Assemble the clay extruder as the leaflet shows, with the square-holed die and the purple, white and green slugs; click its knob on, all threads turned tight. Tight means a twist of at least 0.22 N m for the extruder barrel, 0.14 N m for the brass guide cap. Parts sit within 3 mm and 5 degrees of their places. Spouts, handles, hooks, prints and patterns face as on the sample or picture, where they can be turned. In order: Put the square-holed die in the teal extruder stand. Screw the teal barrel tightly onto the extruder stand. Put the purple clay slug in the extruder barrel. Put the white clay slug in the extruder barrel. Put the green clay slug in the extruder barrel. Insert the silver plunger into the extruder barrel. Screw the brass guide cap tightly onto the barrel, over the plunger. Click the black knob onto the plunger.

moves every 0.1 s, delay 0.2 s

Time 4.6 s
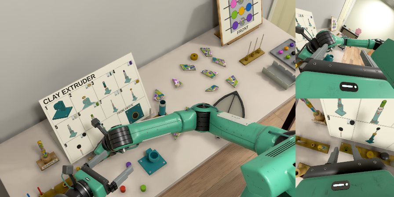C551 R449800429451583526547500588042e555781455 L478742387567507574572469438110e468803285

R501528501
R501525500
R501517499
R501507500
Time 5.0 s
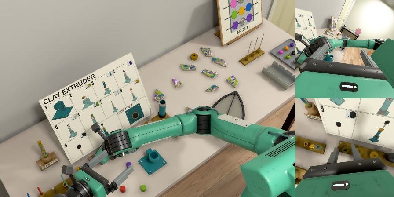C551 R449810429453584525547500588042e557784454 L478742387567507574572469438110e468803285

hold
hold
hold
R501499500500500499481
hold
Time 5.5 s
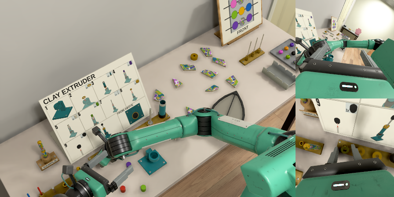C551 R449814429452584526547500588042e558786454 L478742387567507574572469438110e468803285

R501499499
hold
hold
R501499500500500501495
hold
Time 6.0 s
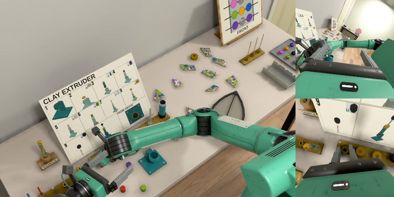C551 R449814429453585526547500588027e557786454 L478742387567507574572469438110e468803285

hold
R501494500
R502489500500498499500
R504486498499493497500
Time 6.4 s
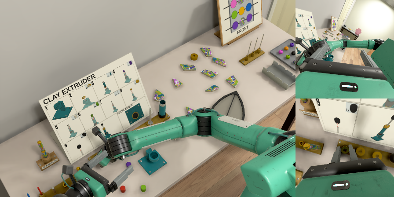C551 R449814429453584526547500588026e558786454 L478742387567507574572469438110e468803285

R506485498498488496500
R509484497498485495500
R512484497498484494500
R513483496498483494500
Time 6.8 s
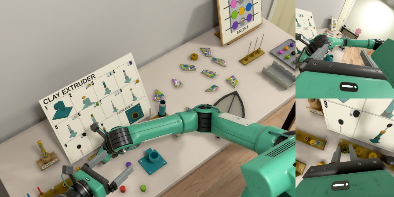C551 R451808429454587518536500593026e558783456 L478742387567507574572469438110e468803285

R515484496499482494500
R516486497499483494500
R516486497499483494500
R517487497500483493500
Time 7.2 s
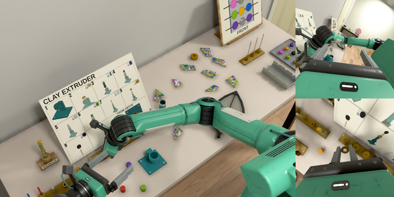C551 R456801427459591505510499599026e560778461 L478742387567507574572469438110e468803285

R518487496501483494500
R519488496501483494500
R519489497501483494500
R519489498501483493500
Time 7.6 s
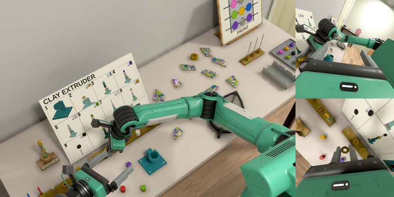C551 R464796425467594495484499599026e562773465 L478742387567507574572469438110e468803285

R520489498502483493500
R520490497503483494500
R521491497503483495500
R521493498503483495500
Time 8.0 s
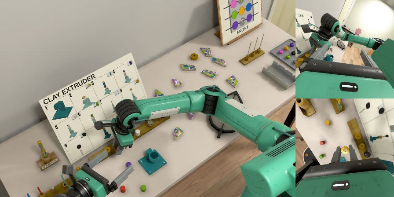C551 R472791425479597491459500591026e563769467 L478742387567507574572469438110e468803285

R522495498503483494500e503483508
R522497498504483494500e506478511
R522500499504483495500e506478510
R520504498504482496500e505484507
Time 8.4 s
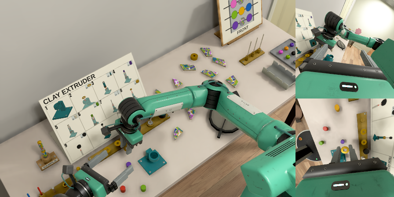C551 R481789424489599491437500577026e564763470 L478742387567507574572469438110e468803285

R518509499504483496500
R514512499505485496500
R509513500504487497500
R505509500503490498500
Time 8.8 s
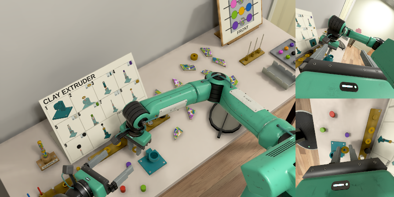C551 R489792423497600496419500558026e567757474 L478742387567508574572469438110e468803285

R503506500502493499500
R502502500
hold
hold
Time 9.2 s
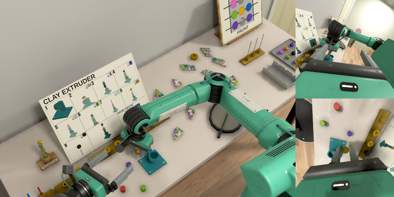C551 R491795424500600500412500547026e567757474 L478742388567508574572469438110e468803285

hold
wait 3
R507500499
R514500499
R523500498e514491509
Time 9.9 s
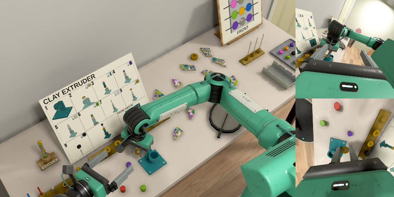C551 R491796424500600500412500547026e567757474 L478742387567508574572469438110e468803285

R529500497e519488512
R529502498e518495509
R524505498
R514507498
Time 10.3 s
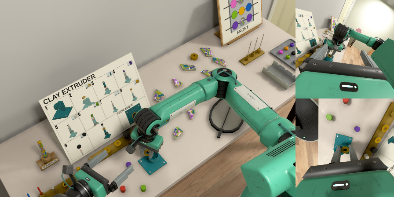C551 R499796423500600500412500547026e573755478 L478742387567507574572469438110e468803285

R505507499
R501505500
hold
hold
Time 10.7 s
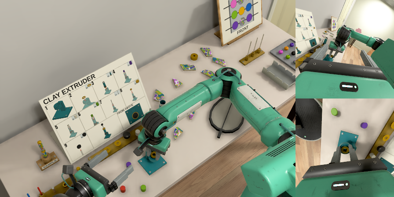C551 R506799422500600500412500547026e578756479 L478742388567508574572469438110e468803285

hold
R501499499501500500513
hold
hold
hold
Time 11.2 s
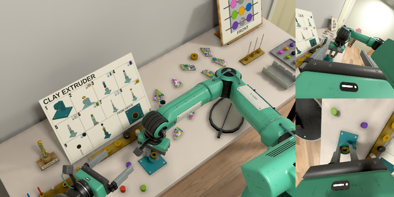C551 R506800423500600500412500547028e578756479 L478742388567508574572469438110e468803285

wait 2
R501498500 L501498500
R501493500e500495500 L501494500e500494501
R501487500e500488500 L501487499e501488501
R501481499e500482500 L501481499e500482501
